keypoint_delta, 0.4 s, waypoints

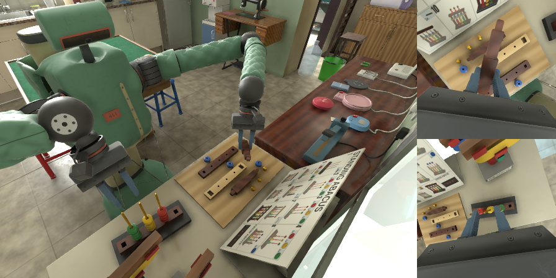R -196 427 242, 35 90 -26, -78 13 -61, 34. L 137 540 513, -2 93 -36, -100 0 5, 27. Camera 675, 0 70 71, 100 0 0

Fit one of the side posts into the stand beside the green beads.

R549489493549447604570496609 L478502450444463478384463458
